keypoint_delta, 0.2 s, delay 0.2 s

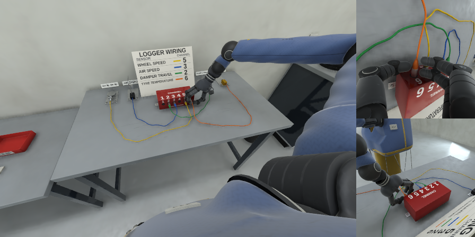R 84 540 624, -52 84 -16, -78 -54 -31, 19, tips 0 -21 159, 15 20 160, -15 20 160. Camera 1435, 0 74 67, 100 0 0

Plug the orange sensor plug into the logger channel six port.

R502497500505503503494496499t500497500i500504500m500504500
